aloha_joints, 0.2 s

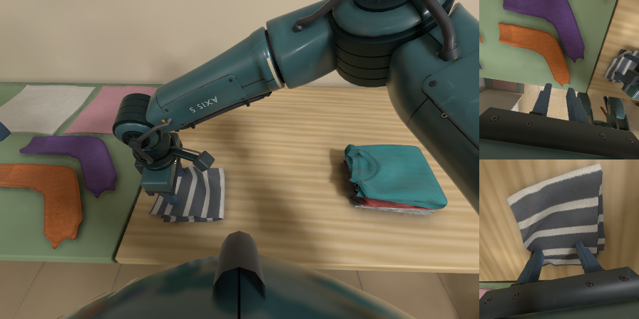R joints 108 -15 -117 82 -77 63 3, 395 138 22, 16 -1 -99, -99 0 -16, 59. L joints 122 77 -99 113 -74 109 -148, 360 371 213, -1 1 -100, -9 -100 -1, 28. Torso joints 304. Base. Head 0 48. Camera 108 0 430, 67 0 -74, 0 -100 0
[2.136, 1.347, -1.726, 1.969, -1.297, 1.901, -2.580, 0.26, 1.879, -0.270, -2.043, 1.437, -1.336, 1.097, 0.047, 0.53, 0.304, 0.000, 0.000, 0.000, -0.002, 0.839]

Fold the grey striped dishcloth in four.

[2.136, 1.346, -1.726, 1.968, -1.297, 1.901, -2.581, 0.26, 1.872, -0.269, -2.044, 1.416, -1.334, 1.101, 0.027, 0.62, 0.303, 0.000, 0.000, 0.000, -0.001, 0.839]
